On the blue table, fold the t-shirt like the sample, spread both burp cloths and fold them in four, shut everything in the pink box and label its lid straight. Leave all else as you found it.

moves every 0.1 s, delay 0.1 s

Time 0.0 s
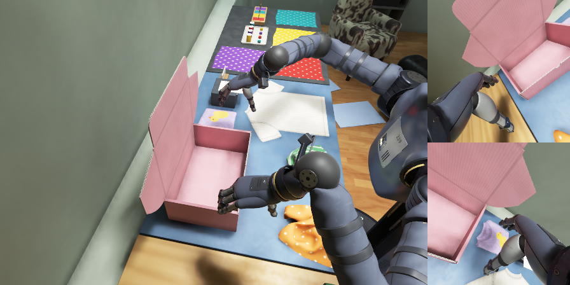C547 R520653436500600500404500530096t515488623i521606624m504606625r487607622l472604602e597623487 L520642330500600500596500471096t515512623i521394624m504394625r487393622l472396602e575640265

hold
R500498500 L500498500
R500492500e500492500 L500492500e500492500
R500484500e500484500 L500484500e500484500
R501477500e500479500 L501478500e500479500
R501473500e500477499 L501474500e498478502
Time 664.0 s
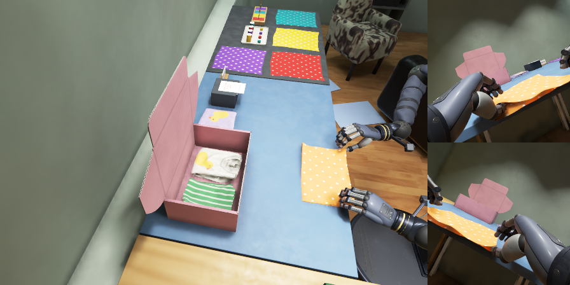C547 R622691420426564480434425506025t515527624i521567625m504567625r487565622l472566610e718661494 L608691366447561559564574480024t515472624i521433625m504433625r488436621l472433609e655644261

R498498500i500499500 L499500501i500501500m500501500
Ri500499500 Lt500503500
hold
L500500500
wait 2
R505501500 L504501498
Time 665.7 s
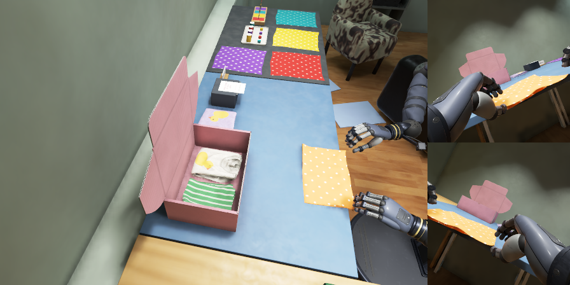C547 R632690419427565479433426506024t515527624i521567625m504566625r487567622l473569610e724659496 L618690361447561559564574481024t515473625i521433625m504434625r487433621l472431609e660644257

R506497500 L510497497
R504498500 L506498498
hold
L500500500
hold
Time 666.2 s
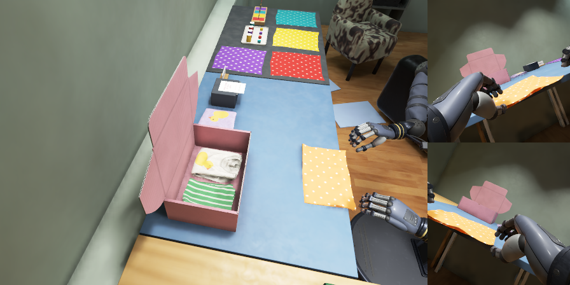C547 R634689419427565479433426506024t515527624i521567625m504566625r487567622l473569610e725658497 L622690360447561559564574481024t515473625i521433625m504434625r487433621l472431609e661643256

R500500499t500495500i500504500m500505500r500505500l500505500 L499498499499500499500t500504500i500496500m500496500r500496500l500496500
R500500496501501501500t500489500i500511500m500511500r500511500l500511500 L497488497496501495500t500513500i500488500m500488500r500488500l501489500
R500501493502502502500e495509493 L495478495493502490500i500488500m500488500r500488500
R500502491502503502500 L494475495491502488500l500492500
R500502491502503501500 L493476496490502487500
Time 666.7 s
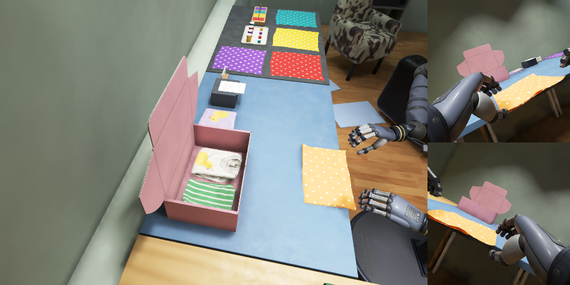C547 R634689418425563482435424506044t515518624i521577625m504577625r487577622l473579610e724660495 L620684359455570555571566475047t515484625i521422625m504422625r487422621l473421609e662637252

R500503490502503501500 L492479499490503488500
R499503489502503502500 L492483501491505489500
R498503487503503502500 L490486504490507491500
R498503486503504501500 L488487506490510493500
R497503485503504501500 L485488508490511494500e482475508
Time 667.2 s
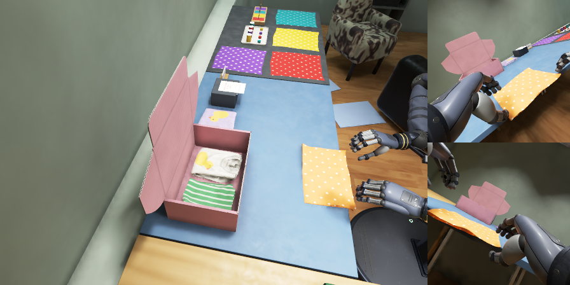C547 R634691412422562489437422506046t515516624i521578625m504577625r487577622l473580610e723668488 L616675359474587543578545457050t515486625i521421625m504421625r487421621l472418609e660624250

R497503484502503501500 L482489510490511495500
R497503484502503501500 L481490512490511495500
R497503485503504502500 L481492512490511494500
R497503485503504502500 L482494512490511495500
R497503485502503501500e493512482 L484497512490511496500
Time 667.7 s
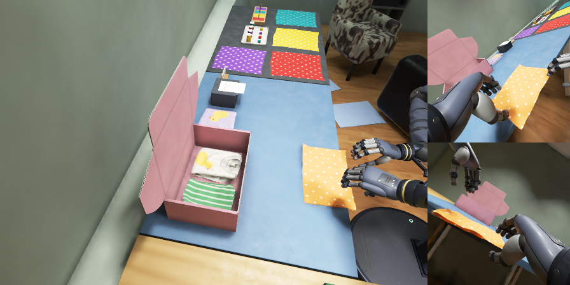C547 R632693404420560498440420506046t515516624i521578625m504577625r487577622l473580610e720677477 L607670364491595530570527434050t515486625i521421625m504421625r487421621l472418609e648610257

R497503485502503501500e492510483 L485499513491512498500
R497503486 L485500513493514500500e482476525
R497503486501502500500 L486502513494514501500e484482525
R496503486502503501500 L487504514494514501500e484487526
R496502486 L487504515494515502500e485495525
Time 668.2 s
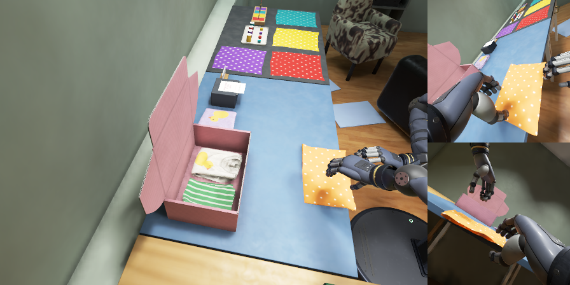C547 R630694396419559504441419507046t515516624i521578625m504577625r487577622l473580610e717682468 L599670371499599517552515416050t515486625i521421625m504421625r487421621l472418609e636595271

R496502487501502500500 L487504516495515502500
R496502488501502500500 L488505516495515501500
R497502488502502501500 L488506516494515501500
R497502489502502501500 L488507516494515501500
R496502490501502501500 L488507517495515501500
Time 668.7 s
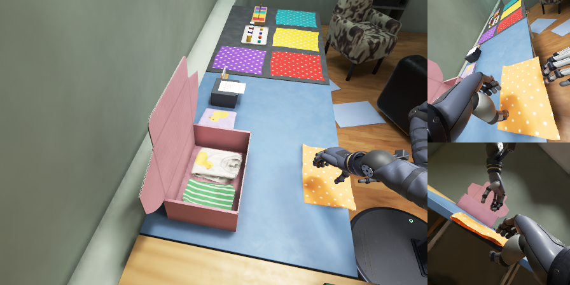C547 R628695389419557509443418507046t515516624i521578625m504577625r487577622l473580610e715686459 L592673379500600506526506404050t515486625i521421625m504421625r487421621l472418609e629598283

R495502492 L488509518497515501500
R493502493 L487511518498515501500
R491502494 L487513517498516501500
R489501495 L488514517497516500500e492518532
R487501497 L491516515498514500500e494516530
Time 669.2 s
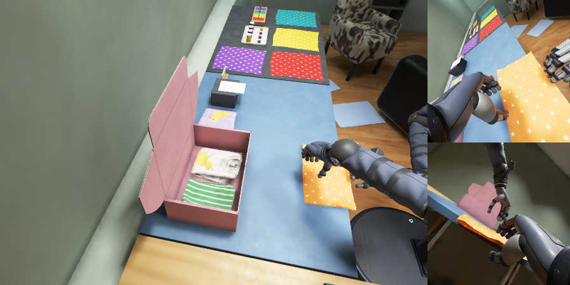C547 R624696385418557510444418507046t515516624i521578625m504577625r487577622l473580610e712688453 L585679388500600500497500400050t515486625i521421625m504421625r487421621l472418609e623610297

R485500499 L494517512499512501500e496515525
R479500502 L497520507499509501500
R475499504 L498520505499505500500
R483499504 L499513502500502500500
hold
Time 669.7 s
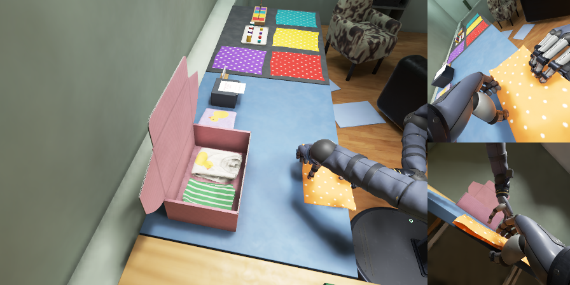C547 R614696386418557510444418507046t515516624i521578625m504577625r487577622l473580610e707688451 L583689393500600498480498402050t515486625i521421625m504421625r487421621l472418609e621618310

hold
hold
L500500500
hold
L500501500
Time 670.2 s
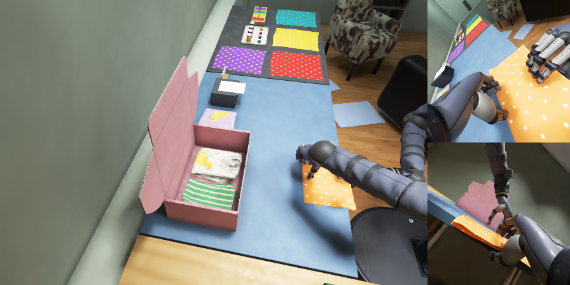C547 R613696386418557510443418507046t515516624i521578625m504577625r487577622l473580610e706687451 L583689393499600498480498402050t515486625i521421625m504421625r487421621l472418609e621619310

R500496500 L500501500
R500493500e497498502 L499502500
R499491501500500499500e496498502 L499503500
R499491501e498499501 L499504500
R499492500e498499500 L500504500
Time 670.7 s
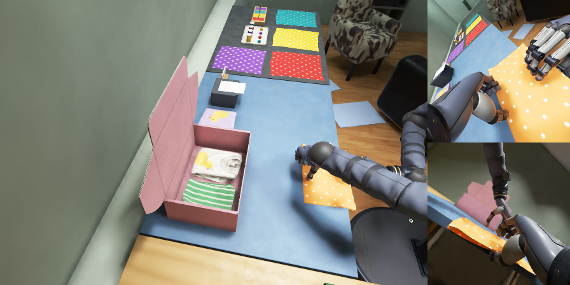C547 R613694386419558510443418507046t515516624i521578625m504577625r487578622l473580610e705687451 L582690393499600498480498402050t515486625i521421625m504421625r487421621l472418609e621620311

R500491500 L501503500
R500491500 L501503500
R499492500 L500503500
R499495500
hold
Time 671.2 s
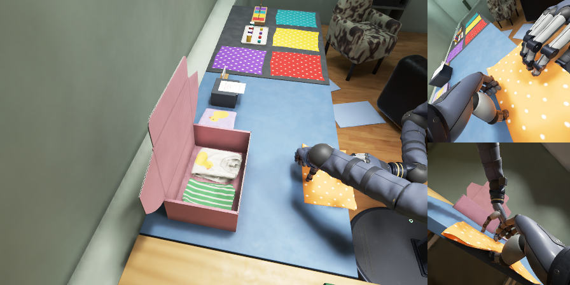C547 R613689386419558510443418507046t515516624i521578625m504577625r487578622l473580610e704686451 L582692393500600498480498402050t515486625i521421625m504421625r487421621l472418609e621621311

L500500500500499500500
hold
hold
R501501500t500504500i500496500m500496500r500496500l500498500
R501502500t500505500i500495500m500495500r500495500l500497500
R502503499t500505500i500495500m500495500r500495500
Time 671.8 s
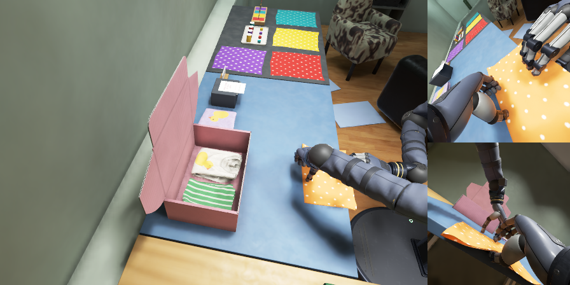C547 R613689386419558510443418507044t515517624i521577625m504577625r487577622l473579610e704686452 L582692393500600498481498402050t515486625i521421625m504421625r487421621l472418609e621621311

R502503499t500504500i500495500m500495500r500495500l500497500
R502503500t500503500i500495500m500495500r500495500l500497500
R502503500t500503500i500495500m500495500r500495500l500497500
R502503500t500503500i500495500m500495500r500494500l500497500
R501502499t500503500i500495500m500495500r500495500l500496500
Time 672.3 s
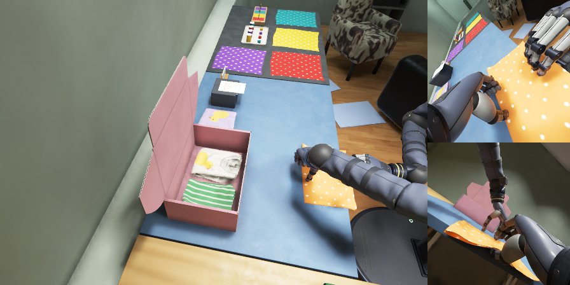C547 R614691386419558510443418507030t515523624i521568625m504568625r487568622l472574610e705687452 L582692393500600498481498402050t515486625i521421625m504421625r487421621l472418609e621621311

R501502500t500504500i500495500m500495500r500494500l500496500
R502503500t500504500i500495500m500495500r500494500l500496500
R502503500t500504500i500494500m500495500r500494500l500495500
R502503500t500504500i500494500m500495500r500494500l500495500
R502503500t500504500i500494500m500495500r500494500l500494499
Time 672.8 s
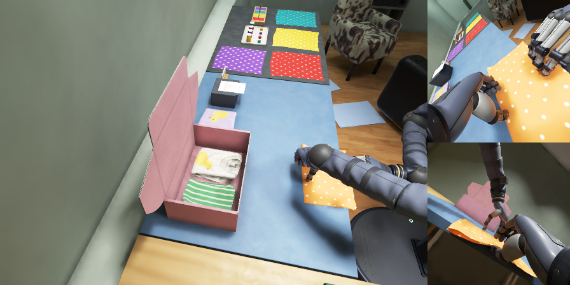C547 R615692386419558510443418507017t515529624i521560626m504560625r487559622l472568610e706687451 L582692393500600498481498402050t515486625i521421625m504421625r487421621l472418609e621621311

R501503500t500504500i500494500m500495500r500494500l500494499
R501503500t500504500i500494500m500495500r500494500l500494500
R502502499t500504500i500494499m500495500r500494500l500495500
Rt500505500i500494498m500495500l500495500
R500500500t500505500m500494500l500495500
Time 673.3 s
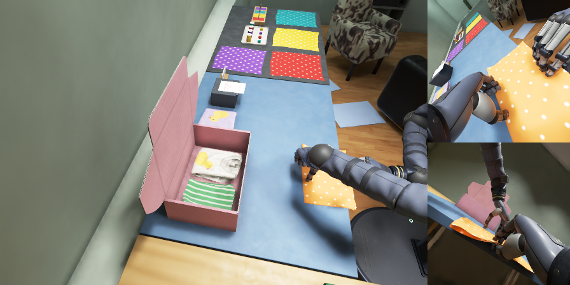C547 R615694386419558510443418507002t515534624i521551626m504552626r487550622l472559609e707687451 L582692393500600498481498402050t515486625i521421625m504421625r487421621l472418609e621621311

Rt500506500i500496499l500495500
Rt500508499l501495500
Rt500512496i499495498m500496497l501495500
Rt500513496i499494498m501495497
hold
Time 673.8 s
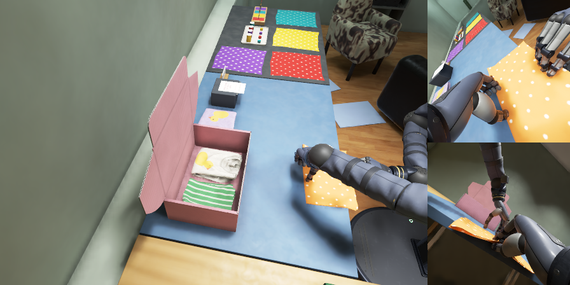C547 R616694386419558510443418507000t515535626i521550626m504549627r487547622l472551609e707687451 L582692393500600498481498402050t515486625i521421625m504421625r487421621l472418609e621621311

hold
Rm500495498
hold
R500500500
R500498500 L500501500
R500497500500501500500
R499497500t501514496i500493498 L501501500500501500500
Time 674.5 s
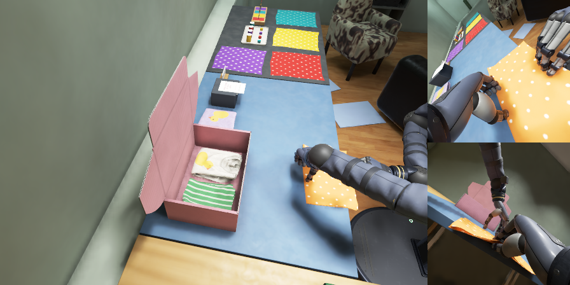C547 R616693386419558510443418507000t515536625i521550626m504549626r487547622l473549609e707687451 L582692393500600498481498402050t515486625i521421625m504421625r487421621l472418609e621621311

Rt501515495i500492497 L501501500
R500498500t501516495m501495497
Ri498491496
Rt501517494m501494497
Rt501518494i498490496
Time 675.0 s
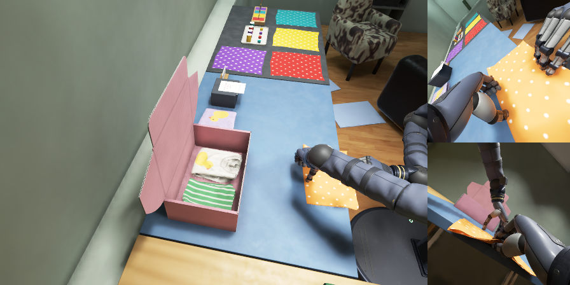C547 R615692386419558511443418508000t515537625i521551626m504549626r487547622l473549609e707687451 L582693393500600498480498402050t515486625i521421625m504421625r487421621l472418609e621621311

Rt502519493i499488496m500493497
Rt502520492
Rt502521492i498487495m500493496
Rt502523491m501493496
Rt503524491i498487495m501493496
Rt503525490i500486494 L500501500
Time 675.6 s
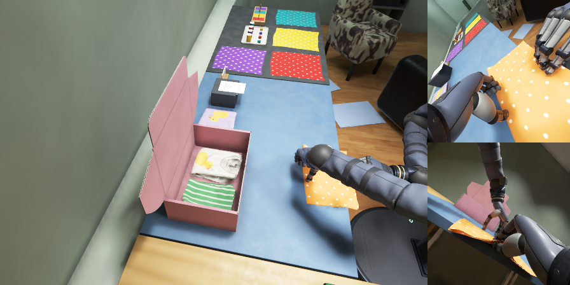C547 R615692386419558511443418508000t514537625i520550626m504548626r487547622l473549609e707687451 L582693393500600498480498402050t515486625i521421625m504421625r487421621l472418609e621621311

Rt504526490i500485494m501492496 L500503500
Rt503527489 L500503500
Rt503527488m501491495 L500503500
Rt503528488 L500504500
Rt504529487i493488494 Lm500499500
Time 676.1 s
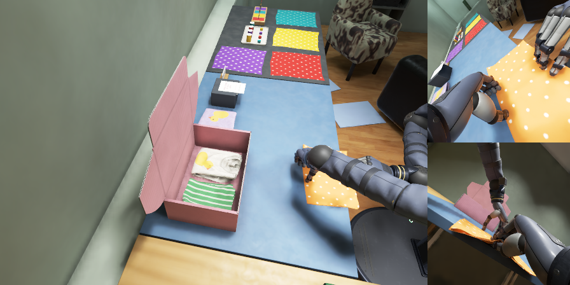C547 R616692386419558511443418508000t515539625i526547625m504549626r487547622l473549609e707687451 L582693393499600499480499402049t515486625i521421625m504421625r487421621l472418609e621622311

Rt504530486i493487494m502490494
Rt504531485
Ri494484493
Rt503531484i495482491 Li500499501
Rt503532484i496480491m497488494 Lt500498500i500501501m500500501r500501500l500501500
Rt503533483m497488493 Lt500495500i500505501m500504501r500505500l500504500
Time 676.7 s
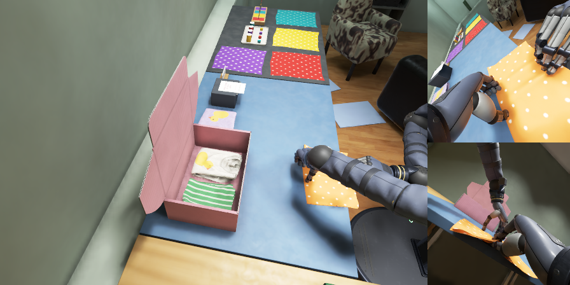C547 R616692386419558511443418508000t516540624i522551626m508550627r487547622l473549609e707687451 L582693393500600499480499402049t515486625i521421625m504421625r487421621l472418609e621622311

Rt503534482i496478490m497487493 L500504499i500505500m500505500
Rt504535481i497478489 Lt500495500i500507500m500506500r500505500l500504500
Rt505536481i497477489 Lt500495500i500507500m500506500r500504500l500504500
Rt505537479i497476488m501487492 Li500507500m500505500r500505500l500504500
Rt505537479 L500505498t500495500i500508500m500506500r500504500l500504500
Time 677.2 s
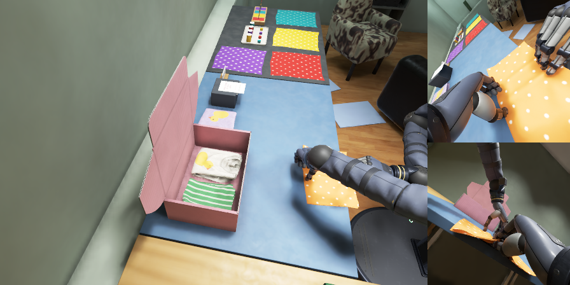C547 R616692386419558511443418508000t515540624i522552626m504549626r487547622l473549609e707687451 L582693393500600499480499402037t515479625i521426626m504428626r487427621l472424609e621622311

Rt505538478 Lt500495500i500508500m500506500r500504500l500505500
Lt500495500i500508500m500506500r500504500l500505500
Lt500495500i500509499m500506500r500504500l500505500
L500505498t500495500i500509499m500506500r500504500l500505500
Lt500495499i500508499m500506499r500504500l500506500
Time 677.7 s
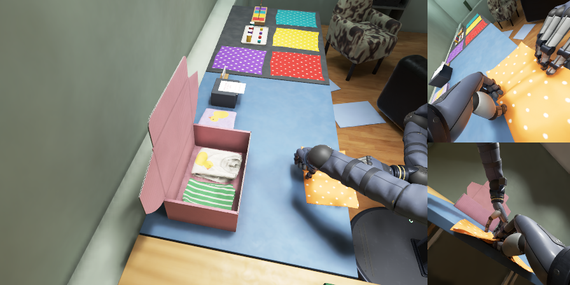C547 R616692386419558511443418508000t515541624i521552626m504549626r487547622l473549609e707687451 L582693393500600499480499402021t515473625i521436626m504437626r487434621l472431609e621622311

L500504498t500494500i500506500m500506500r500504500l500506500
Li500506500m500505500r500504500l501506500
Lt500496500i500506500m500505500r500504500l501506500
Lt500494500i500507500m500506500r500504500l500506500
Lt500494500i500507499m500505500r500504500l500506500
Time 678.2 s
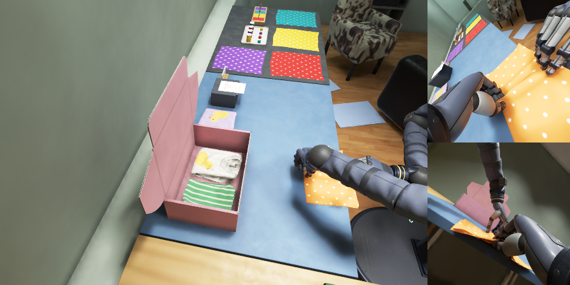C547 R616692386419558511443418508000t515541624i521552626m504549626r487547622l473549609e707687451 L582693393500600499480499402005t515466625i521446626m504446625r487440621l473440610e621622311

L500505498t500493500i500507498m500506500r500504500l500506500
Lt500493498m500502499r500507500l500507500
Lt502477492i498514495m501507497r500509500
L500504499t504464482i497521490m501511494
L500504499t505458477i497525487m501513493
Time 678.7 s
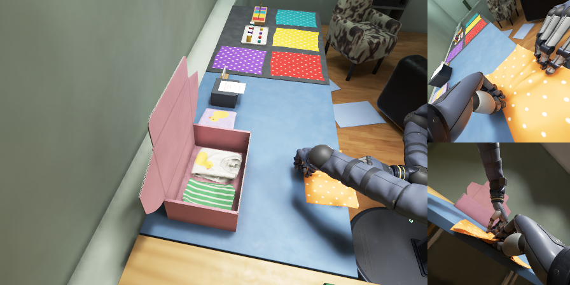C547 R616692386419558511443418508000t515541624i521552626m504549626r487547622l473549609e707687451 L582693393499600499480498402000t515464626i521449626m504450626r487449622l472450610e621622311

hold
hold
hold
hold
L500505499
hold
hold
hold
hold
hold
L500504500
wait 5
L501505499
hold
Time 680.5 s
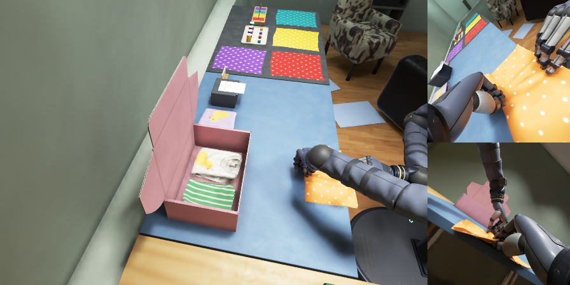C547 R616692386419558511443418508000t515541624i521552626m504549626r487547622l473549609e707687451 L582693393499600498480498402000t515462625i522449626m505451626r487453621l472451610e621622311

hold
L500504499
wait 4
R500495500 L501499500
R500489501500499500500 L501493500500500499500
R500487501 L500488500
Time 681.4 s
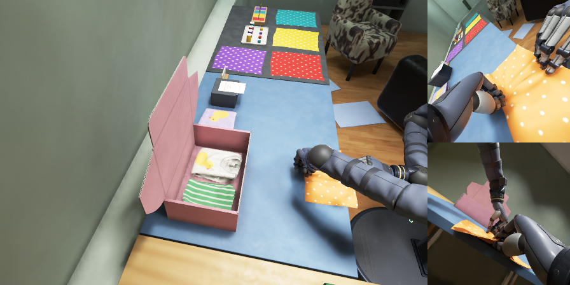C547 R616692386419558511443418508000t515541624i521552626m504549626r487547622l473549609e707687451 L583693393499600498480498402000t515462625i522449626m505451626r487453621l472451610e621622311

R500487500 L500485500501499500500
R500486500500500501500e495498502 L500485500
R500488500 L500487500501500500500
R500493500 L500492500
hold
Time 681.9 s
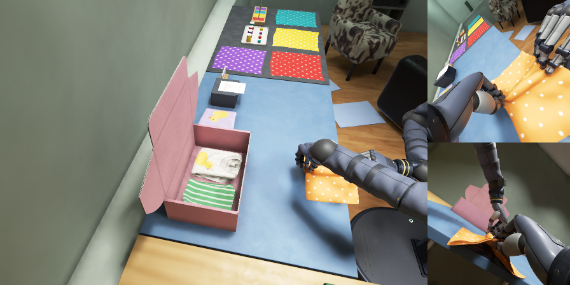C547 R616685386418557510443418507000t515541624i521552626m504549626r487547622l473549609e705686452 L582686393500600500481500402000t515462625i522449626m505451626r487453621l472451610e621618309

hold
hold
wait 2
R500490501500500499500 L500490501
R501481501500500498500 L500479501
R501477501500500497500 L500474501e499484498
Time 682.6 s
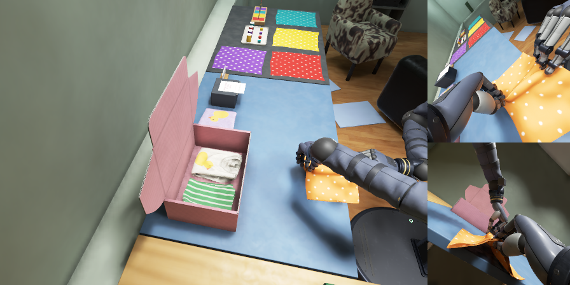C547 R615683386419557510443418507000t515541624i521552626m504549626r487547622l473549609e705686452 L583684393500600500481500402000t515462625i522449626m505451626r487453621l472451610e621617309

R500477501500500497500 L500475501e499485499
R500476501500500497500 L500475501e499487499
R500477501500500497500 L500476500e499488498
R500476500500500498500e495500497 L500475500e500487499
R501475500499500498500e489497494 L500475501e500487499
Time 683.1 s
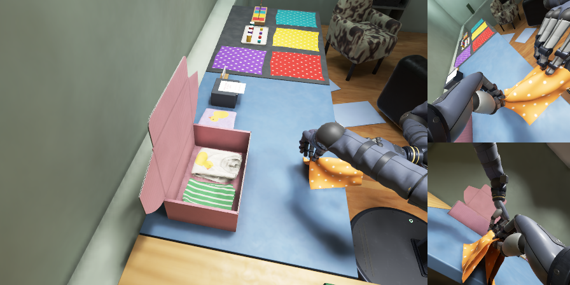C547 R616670387422562510438422507000t515541624i521552626m504549626r487547622l473549609e701686450 L582670393500600500481500402000t515462625i522449626m505451626r487453621l472451610e620610308

R501475500499500497500 L500475501e500486501
R500475501500500497500 L500475501500500499500
R499475501500500497500 L500476500
R500476500500500497500 L500478500
R501485500 L500485500
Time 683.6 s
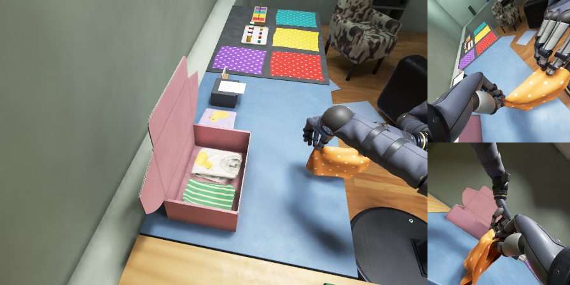C547 R616657387425566509435425508000t515541624i521552626m504550626r487547622l473549609e695685445 L583657394501600500481500402000t515462625i522449626m505451626r487453621l472451610e621603307

R500495500
hold
hold
hold
R501500500
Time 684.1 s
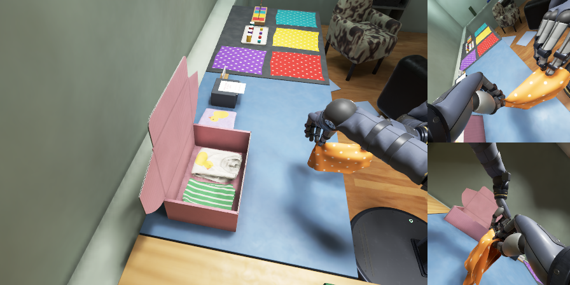C547 R616653387426567509434426507000t515541624i521552626m504550626r487547622l473549609e692684443 L583653394501600500481500402000t515462625i522449626m505451626r487453621l472451610e621601307

hold
hold
hold
hold
R502497500500496499500 L501497493500495500500
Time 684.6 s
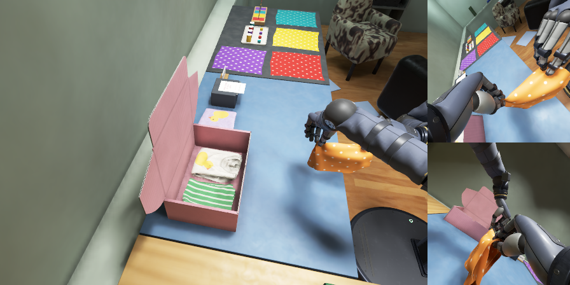C547 R616653387426567509434426507000t515541624i521552626m504550626r487547622l473549609e693684443 L583653394501600500481500402000t515462625i522449626m505451626r487453621l472451610e621601307

R503495500500491498500 L501495486500489500500
R503494500500489498500 L502494482501487501500e507488473
R503495500500489498500 L502494483501487501500
R502495500500488498500e495492522 L502494483500487500500
R501495500500488498500e495490523 L503495483500487500500
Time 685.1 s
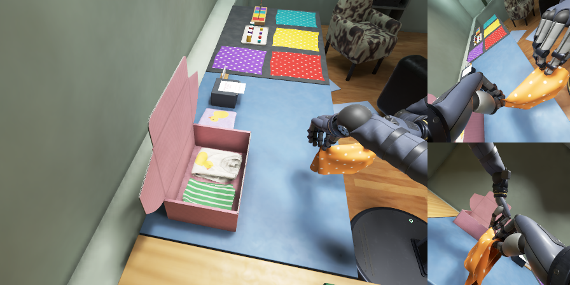C547 R617651386428569499431428497000t515541624i521552626m504550626r487547622l473549609e692683450 L583651387500600501499501400000t515462625i522449626m505451626r487453621l472451610e623597297

R501495500499489498500e496490521 L503495483500487500500
R501496499500489498500 L503495483500487500500
R500495499500489498500 L503496482500487500500
R500496500500489498500 L503496482500487500500
R499496500500489499500 L503496482500486500500
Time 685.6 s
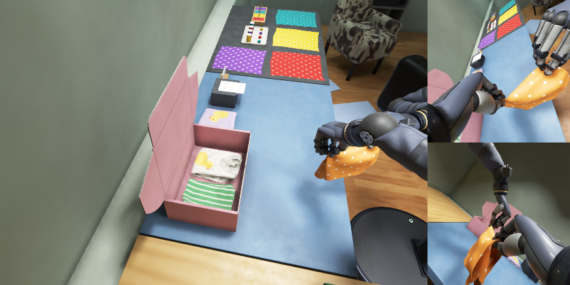C547 R617649385432572483431430482000t515541624i521552626m504550626r487547622l473549609e689677461 L585648378500600501523501403000t515462625i522449626m505450626r487453621l472451610e629591286

R499496498500489499500 L504496482499486500500
R498496497501489498500m501486492 L504496482499487500500e512487486
R497496497501489498500t506537479 L504497482500487500500e513487486
R496496497501489498500 L504497482500487500500e513489486
R496497496501489498500 L505497481500487499500e513491486
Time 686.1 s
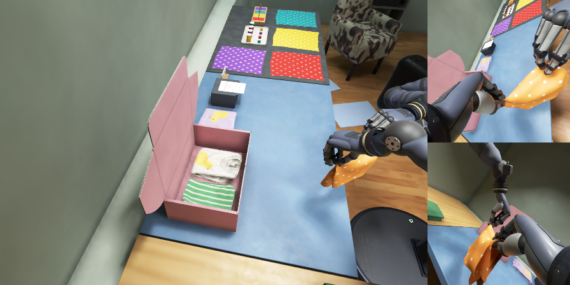C547 R617647384439574471434432468000t514541624i521552626m503550626r487547622l473549609e686670471 L587646368499600501547501412000t515462625i522449626m505450626r487453621l472451610e635585277

R496497495501489499500t506537479 L505497481500487499500
R496497495501489499500 L505497482500487500500
R496497495501489498500 L506497483499487500500
R495498496501489498500 L506498483499487500500
R495499496501489498500 L506498484499487500500
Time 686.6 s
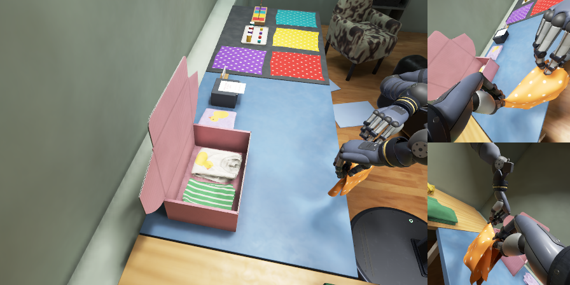C547 R615645381448576460440435453000t514541624i521551626m503550626r487547622l473549609e681661478 L590645358500600501567501426000t515461625i522449626m505450626r487453621l472451610e642581270

R495499495501489498500 L506499485499487501500
R495499494502490499500 L506499485498487501500e507504490
R494499495502491499500 L507499485498487501500e506505491
R493499494502490498500 L507499486498487501500
R493499494502490498500 L507498486498487501500
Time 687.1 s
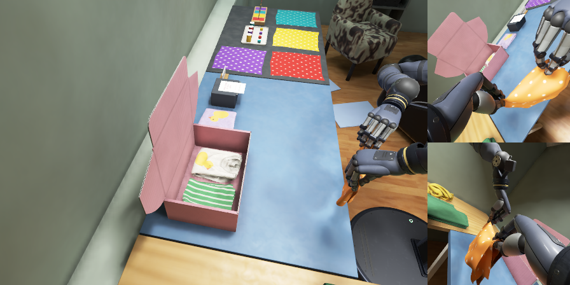C547 R612644377459578453449438441000t514541624i521551626m503550627r487547622l473549609e676651482 L593644350499600498583500445000t515461625i522449626m505450626r487453621l472451610e647581264

R493499495502490499500e487476504 L508499487498487500500
R492500494502490499500e487476502 L508499487498487500500
R492500494502490498500 L508499487498487501500
R493500494502491499500 L507500488498488501500
R495500496 L505500492498492500500
